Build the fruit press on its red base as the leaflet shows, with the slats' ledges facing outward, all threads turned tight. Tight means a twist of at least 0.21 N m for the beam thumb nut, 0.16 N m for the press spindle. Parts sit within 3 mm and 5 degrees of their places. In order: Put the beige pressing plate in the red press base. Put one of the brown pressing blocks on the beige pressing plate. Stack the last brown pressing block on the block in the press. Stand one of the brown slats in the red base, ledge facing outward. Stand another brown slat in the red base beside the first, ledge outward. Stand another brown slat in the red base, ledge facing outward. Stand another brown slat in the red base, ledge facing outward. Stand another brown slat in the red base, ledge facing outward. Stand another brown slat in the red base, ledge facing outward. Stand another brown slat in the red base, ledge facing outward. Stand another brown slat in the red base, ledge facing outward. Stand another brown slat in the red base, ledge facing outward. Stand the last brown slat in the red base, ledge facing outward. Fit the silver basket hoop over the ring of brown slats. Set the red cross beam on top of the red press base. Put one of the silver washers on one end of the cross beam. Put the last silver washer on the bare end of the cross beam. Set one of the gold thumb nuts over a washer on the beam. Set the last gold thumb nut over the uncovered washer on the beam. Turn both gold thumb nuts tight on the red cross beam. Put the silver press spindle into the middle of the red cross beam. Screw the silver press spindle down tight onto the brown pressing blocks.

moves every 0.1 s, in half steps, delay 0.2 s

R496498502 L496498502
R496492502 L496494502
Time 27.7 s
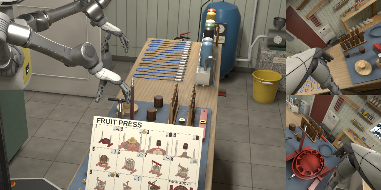C527 R476710652500600500600500507104t509490633i525612635m507613635r489613631e373626620 L471705780500600500400500493104t509510633i525388635m506387635r489387631e429666863

R496480502e505482502 L498480501e500484500
R496462502e505464502 L499464503e500468500
R496448502e506452504 L497450504e500456500
R496446502e504452505 L495446503e500456500
R496448502e504454505 L496450502e500456500
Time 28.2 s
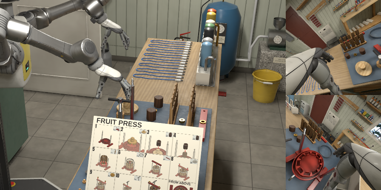C527 R476704652500600500600500507104t509490633i525612635m507613635r489613631e372620621 L471699780500600500400500493104t509510633i525388635m506387635r489387631e429660863

R496454502e505456502 L499456503e500460500
R496456502e505456502 L499458503e500460500
R496460502e507458501 L496460502e502462499
R496470502e511464499 L496472502e503470501
hold
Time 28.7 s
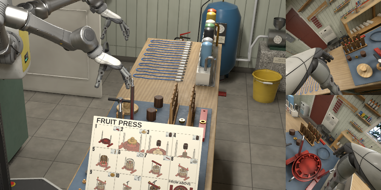C527 R476692652500600500600500507104t509490633i525612635m507613635r489613631e372608621 L471687780500600500400500493104t509510633i525388635m506387635r489387631e429648863

hold
hold
hold
hold
hold
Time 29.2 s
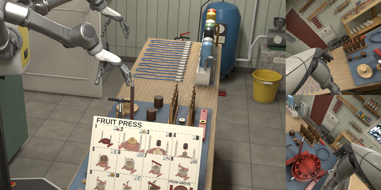C527 R476690652500600500600500507104t509490633i525612635m507613635r489613631e373606620 L471686780500600500400500493104t509510633i525388635m506387635r489387631e429646863

L494498501498500501500
L490500498490498503500e495500507
L484504494483496506500e490498511
L477506489476492509500e486498518
L468506484468488513500e484502521
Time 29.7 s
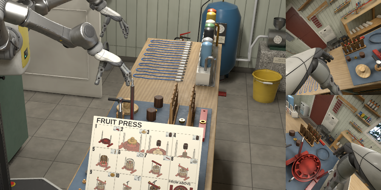C527 R476690652500600500600500507104t509490633i525612635m507613635r489613631e373606620 L470686779498600494400497491104t509510633i525388635m507387635r489387631e428646865

L459504480459486517500e476502529
L453500476451480523500e471502536
L447492472444474531500e467502538
L443482469436468537500e460502541
L443470469430460544500e452498547
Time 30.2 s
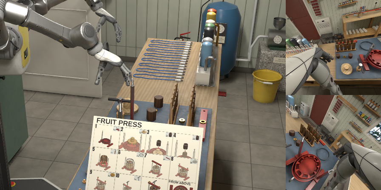C527 R476690652500600500600500507104t509490633i525612635m507613635r489613631e373606620 L459686771484588456405474481104t509510633i525388635m507387635r489387631e421645872

L445454473424452554500e445500548
L451438477419444563500e440500551
L467424487415438572500e435500549
L487412500410430581500e428500550
L509404520405422590500e421498549
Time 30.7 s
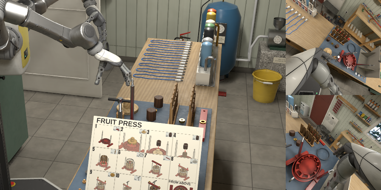C527 R476690652500600500600500507104t509490633i525612635m507613635r489613631e373606620 L447671761488530405444419482104t509510633i525388635m506387635r489387631e407644884

L532402544402418596500e418500546
L554408576396414603500e412502542
L571422608391410605500e409500537
L580442635389410602500e408498531
L578466649396416592500
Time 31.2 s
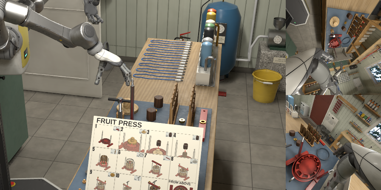C527 R476690652500600500600500507104t509490633i525612635m507613635r489613631e373606620 L460645777566469431516417553104t509510633i525388635m506387635r489387631e384642895

L568490651407424580500
L552504641421432567500
L538514626434442556500e451500508
L526520610445452548500e461502506
L514526595456462543500e467502505
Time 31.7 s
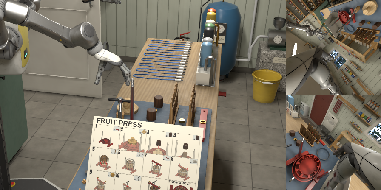C527 R476690652500600500600500507104t509490633i525612635m507613635r489613631e373606621 L478643817600506504497492600104t509510633i525388635m506387635r489387631e365640900

L505528580462468540500e472498502
L497534568464472541500e476496500
L491540560464474541500e478496500
L483544552466476541500e478496500
L474550548467476542500
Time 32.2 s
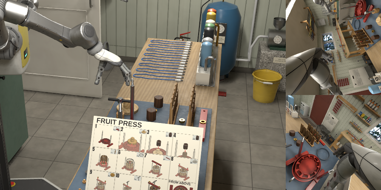C527 R476690652500600500600500507104t509490633i525612635m507613635r489613631e373606621 L480654838585548521466520592104t509510633i525388635m506387635r489387631e357639900

L466556545468474544500
L457558540469470546500
L451562537468468549500
L446560535468466549500
L441558530471466547500
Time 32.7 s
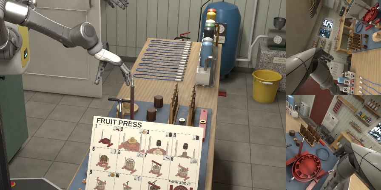C527 R476690652500600500600500507104t509490633i525612635m507613635r489613631e373606621 L469671850553583518436525572104t509510633i525388635m506387635r489387631e349636899

L439552525474466543500
L441544520477468540500
L446536517480472536500e488486493
L454528511484478532500
L463520507489482523500
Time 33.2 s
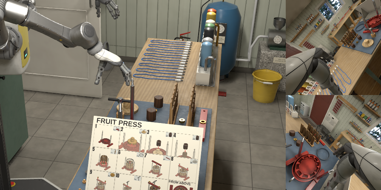C527 R476690652500600500600500507104t509490633i525612635m507613635r489613631e373606621 L453685855514599506411510545104t509510633i525388635m506387635r489387631e342632897

L473512504492488515500
L483506501495492509500
hold
L496498500501500502500
hold
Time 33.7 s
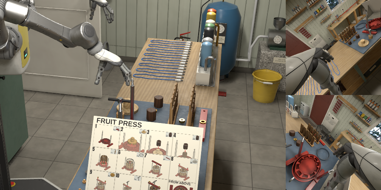C527 R476690652500600500600500507104t509490633i525612635m507613635r489613631e373606621 L447689856500600500406500535104t509510633i525388635m506387635r489387631e340630896

hold
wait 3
L495498498
hold
L497498499
hold
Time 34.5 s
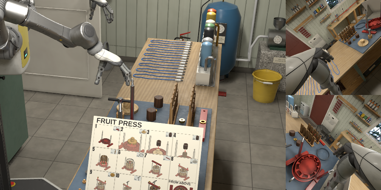C527 R476690652500600500600500507104t509490633i525612635m507613635r489613631e373606621 L446688856500600500407500536104t509510633i525388635m506387635r489387631e340630896

hold
B502497498
B506489491
B512477482
B518465473
B523455466
B527448461
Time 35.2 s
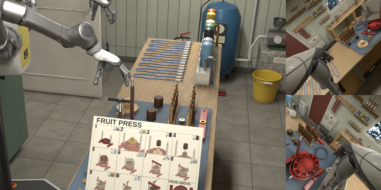C527 R475689643500600499600500504104t509490633i525612635m507613635r489613631e372606611 L453689848500600499408501539104t509510633i525388635m506387635r489387631e353631888

B528444458
B528444458
B527447460
L492496506 B524453464
B520460470
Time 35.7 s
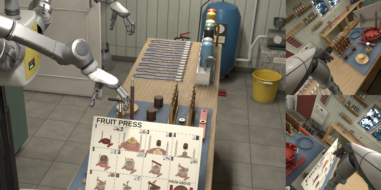C527 R475691593500600500599500489104t509490633i525612635m507613635r489613631e366606579 L483689800500600500414500552104t509510633i525388635m506387635r489387631e388630855

B515471477
B509484487
hold
hold
hold
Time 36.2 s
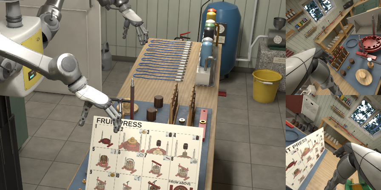C527 R470691566500600501598500481104t509490633i525612635m507613635r489613631e362606564 L495688771500600501419499559104t509510633i525388635m506387635r489387631e403630839

hold
hold
hold
hold
hold
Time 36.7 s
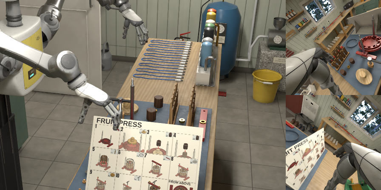C527 R470690568500600500598500481104t509490633i525612635m507613635r489613631e363606565 L495688773500600500419500559104t509510633i525388635m506387635r489387631e403630839

hold
hold
E501500
E516503
E545507
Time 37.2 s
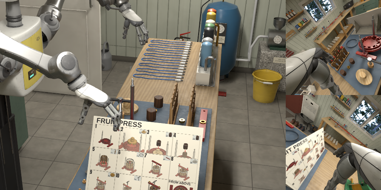C527 R470690568500600500598500481104t509490633i525612635m507613635r489613631e362606565 L495688773500600500419500559104t509510633i525388635m506387635r489387631e403630839

E576512
E597515
E598515
E577512
hold
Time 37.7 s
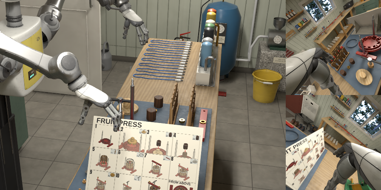C527 R470690568500600500598500481104t509490633i525612635m507613635r489613631e362606565 L495688773500600500419500559104t509510633i525388635m506387635r489387631e403630839

hold
hold
hold
hold
hold
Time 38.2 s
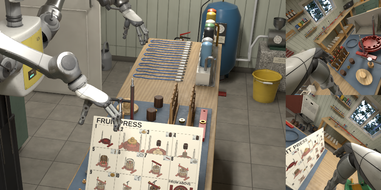C527 R470690568500600500598500481104t509490633i525612635m507613635r489613631e362606565 L495688773500600500419500559104t509510633i525388635m506387635r489387631e403630839

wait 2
Lr500507501
Lr499535497
Li501500500r500565471
Lr500559448
Lr503532445
Lr501507466
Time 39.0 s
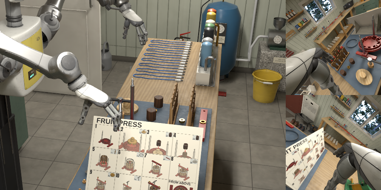C527 R470690568500600500598500481104t509490633i525612635m507613635r489613631e362606565 L495688773500600500419500559104t509510633i526388635m506387635r488450605e403630839

hold
hold
L495518493500510500500t501495501i500504501m500503500r500500499
L493542485500522500500t501492501i500507501m500507500
L491568475500540500500t502489500i500510500m500510500
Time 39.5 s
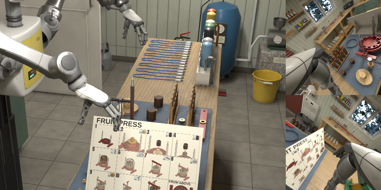C527 R470690568500600500598500481104t509490633i525612635m507613635r489613631e362606565 L495690772500600500421500561104t509509633i526389635m506388635r489457571e404631839

L489584465500556500500t502489500i500510500m500511500
L488596460500570500500t502490500i500510499m500511500
L487600456500580500500t502491500i500510500m500511500
L489600455500586500500t501495500i500504500m500505500
L490596457500586500500t501496500i500504500m500505500
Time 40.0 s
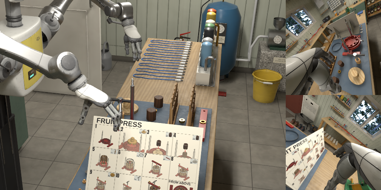C527 R470690568500600500598500481104t509490633i525612635m507613635r489613631e362606565 L493712763500600501463499593072t511493634i526405635m506404635r489456571e419642840

L488598462500586500500t500497500m500502500
L489600465500584500500t501484499i499509500m500509499r500500498
L490600471500578500500t500499500i500502500m500502500r501500500e584592459
L492594479500568498500t500491500i500506500m500505500e567580458
L494582489500552498500t499507501i500498500m500498501r500500501e550564464
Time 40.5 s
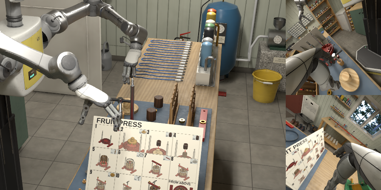C527 R470690568500600500598500481104t509490633i525612635m507613635r489613631e362606564 L490739753499600500537500593052t513481634i525413636m506413635r489456570e442667833

L495568495500538500500t499504500i500498500
L498548498502524500500
L498532500502514498500
L498516500
hold
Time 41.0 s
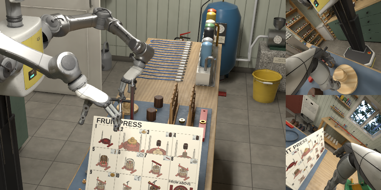C527 R470690568500600500598500481104t509490633i525612635m507613635r489613631e362606565 L490756752500600500565500576061t512487634i525410635m506411636r489456571e450679826

L498498500500500500500
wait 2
L496508501t500498500i500502500m500502500
L496516501i500501500m500501500
L496524501t501488499i500505500m500506499r500500499
L498526500t500499500i500501500m500502500r500500501
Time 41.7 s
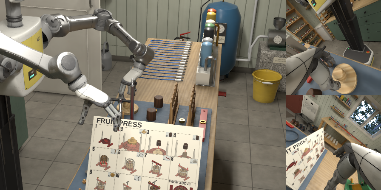C527 R470690568500600500598500481104t509490633i525612635m507613635r489613631e362606565 L490758752500600500566500576059t512487634i525411635m506412636r489456571e450681826

L498526500t500496500i500503500m500503499r500500501
L498522498t499504500i500501500m500499500r500500501
L496516501t500502500i500501500
L496512501
L498506500
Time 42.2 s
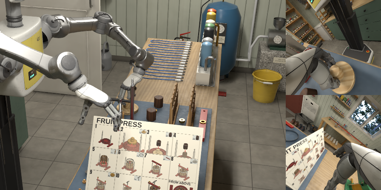C527 R470690568500600500598500481104t509490633i525612635m507613635r489613631e362606565 L490764752500600500566500576052t513483634i525415636m506415635r489456572e451684825

hold
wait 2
Lt501497500i500504500m500503500
Lt501493500i500507500m500507500
Lt502490500i500510500m500510500
Lt501491500i500505500m500505500
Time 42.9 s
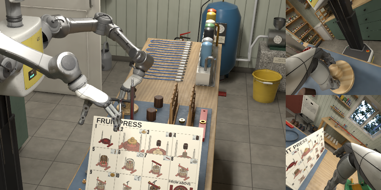C527 R470690568500600500598500481104t509490633i525612635m507613635r489613631e362606565 L489766752500600500566500576051t513483634i525416636m506416635r489456572e451685825

Lt500497500m500505500
Lt500494499i500504499m500503499r500500499
Lt502478494i499513497m500511496r500500497
Lt504463487i498520494m500517493
L498486500t504460485i497521494m500519493r500500497
L496462501500502500500t504460484i497523493m499520492r500500497
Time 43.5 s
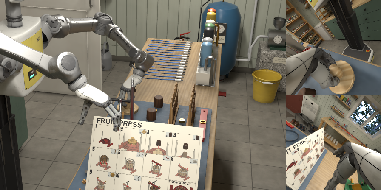C527 R470690568500600500598500481104t509490633i525612635m507613635r489613631e362606565 L490766752500600500566500576036t514475634i526423635m507423635r489456569e451685825

L496432499500508500500t504460484m499521492r500500497e505462503
L493404497500516500500t504461485i497522494m499520493r500500497
L485388487500522500500t503464487i497521494m500519493r500499497
L475382474500528500500t503468489i497519495m500517494r500499497
L463392454500532502500t502472491i498516496m500514495r500499497
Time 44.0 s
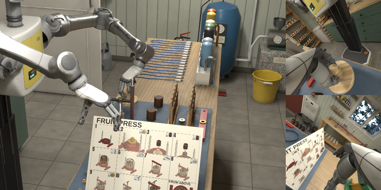C527 R470690568500600500598500481104t509490633i525612635m507613635r489613631e362606565 L488747751500600500573500568035t514475634i526423635m506424635r489456565e451675826

L450410432500534502500t502475493i498514497m500513496r500499497e541476468
L446434409500536502500t501478494m500512497e559492446
L450456392500538502500t501479494i498513497m500511496r500499498e576510420
L463474381500538500500t501479495m500511497r500499499e584524400
L476490376500538500500t501479494i499512497e585528384
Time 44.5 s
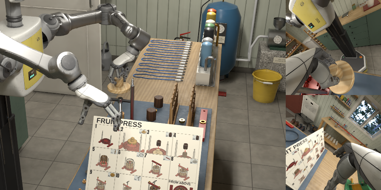C527 R470690568500600500598500481104t509490633i525612635m507613635r489613631e362606565 L477727731500600500591500542036t514476634i526423636m506424635r489455561e463671815

L490498374498538500500t502473492i498515496m500513495
L504506375498538500500t502471491i498515496m500514495
L519516378498536500500t503468490i498517496m500515495
L532526384500534500500t503467489i498518495m500516494
L541534394500532500500t503467489e529518356
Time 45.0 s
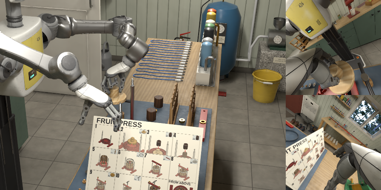C527 R470690568500600500598500481104t509490633i525612635m507613635r489613631e362606565 L476727698500600500600500509036t514476634i526424635m507424635r489454560e482678780

L547540405498528498500t503468490i497516496m499515495
L547544426497522496500t502470491m499514495
L541546447497518496500t502472492i497515496m499513495e502502414
L530542468498512498500t502474493i498514497m500512496e500490439
L519534484498506498500t502476493i498513496m500511496
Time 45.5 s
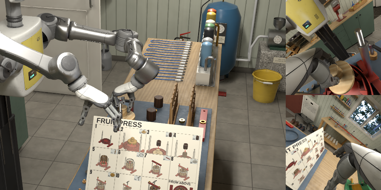C527 R470690567500600500598500481104t509490633i525612635m507613635r489613631e362606565 L487739674499600500599501485036t514476634i526424636m506424635r489454560e486682749

L509524496t502476494i498513497
L503510504500502498500t502477494i498512497
Lt502474493i498514497m500512496
L499496504500500498500t502473492
Lt502472491i498515496m500513495
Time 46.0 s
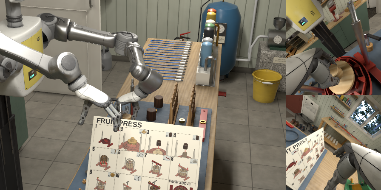C527 R470690568500600500598500481104t509490633i525612635m507613635r489613631e362606565 L490744672499600500598501481036t514476634i526424635m506424635r489454560e486683744

L498500502t502471491
L498504502t502471492
L499510504t502471491
L499518504t502471491
L498524502t502472492m500513496
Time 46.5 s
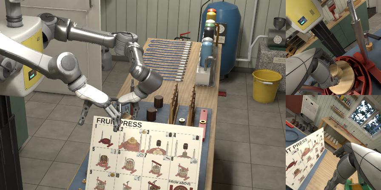C527 R470690568500600500598500481104t509490633i525612635m507613635r489613631e362606565 L490746672500600500598500481036t514476634i526424636m506424635r489454560e486683744

L498526502t502473492i498514496m500512496
L498524502t502474492
L496518503t502474493
L496512503t502474493
L496508503t502473492
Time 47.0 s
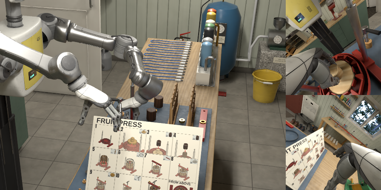C527 R470690568500600500598500481104t509490633i525612635m507613635r489613631e362606565 L491752672500600500598500481036t514476634i526424635m507424635r489454560e485688743

Lt502473492
L498500502t502473492
Lt502471491i498515496m500513495
Lt502471491
Lt502471491
Lt501485497i499508498m500507498
Lt500501500i499500500m500500501
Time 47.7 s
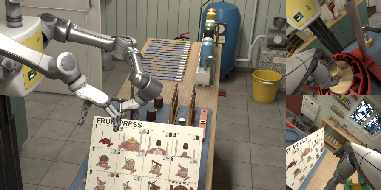C527 R470690568500600500598500481104t509490633i525612635m507613635r489613631e362606565 L491753672500600500598500481036t514476634i526424635m507424635r489454560e485688743

Li500499500m500499500
hold
Lt500500499i500499500m500499500
Lt500501500i500499500m500499500
Lt499504500i500495500m500495500
Lt499508500i500492500m500491500r500502505
Lt499509500i499490500m500489500r500501506
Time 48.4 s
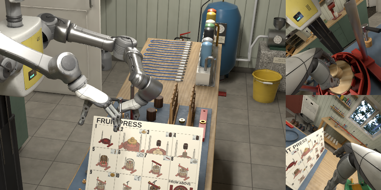C527 R470690568500600500598500481104t509490633i525612635m507613635r489613631e362606565 L491754672500600500598500481042t514479634i526421635m507421635r489454560e485688743

Lt499509500i499491500m500491500r500501506
Lt499505500r500501506
Li500497500r500501505
Lm500499500r500501504
hold
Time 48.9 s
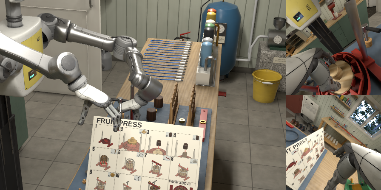C527 R470690568500600500598500481104t509490633i525612635m507613635r489613631e362606565 L491754672500600500598500481065t512490634i525409636m507409635r489456569e485688743

L498488502
L498468502
L510450510498498500500e507468507
L530440521498496500500
L557448534500494500500
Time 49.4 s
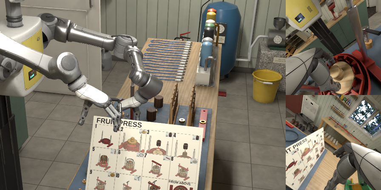C527 R470690568500600500598500481104t509490633i525612635m507613635r489613631e362606565 L491748672500600500598500482065t512490634i525409636m507409635r489457571e486685744

L581472547500490500500e505474505
L590496564500488500500e504470511
L584508577502488500500e503476516
L568514589502488498500e502496530
L550520600500488498500e500506551
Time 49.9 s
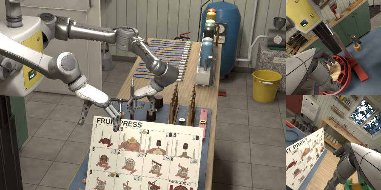C527 R470690568500600500598500481104t509490633i525612635m507613635r489613631e362606565 L511742686499600500600501490065t512490634i525409636m507409635r489457571e487677749

L534524610500490498500
L520526614500490498500
L509526608502492500500
L501528600502494500500e486510566
L498530584500496500500e486510554
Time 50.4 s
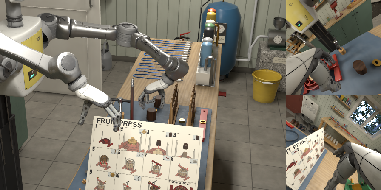C527 R470690568500600500598500481104t509490633i525612635m507613635r489613631e362606565 L520749713500600499600500500065t512490634i525409636m507409635r489457571e485679768

L497530566500498500500e487514539
L495530546e490514522
L495528525
L498518511
L498508502
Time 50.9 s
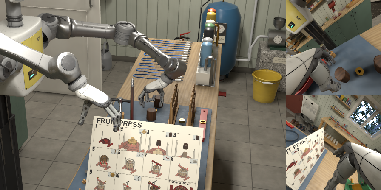C527 R470690568500600500598500481104t509490633i525612635m507613635r489613631e362606564 L520757728500600500600500502065t512490634i525409636m507409635r489457571e482682778

L498500500
hold
hold
L496506503t501496500i500503500m500504500
L496516501t500495500i500502500m500502500
L496522501t501481499i499508500m500508499r500500498
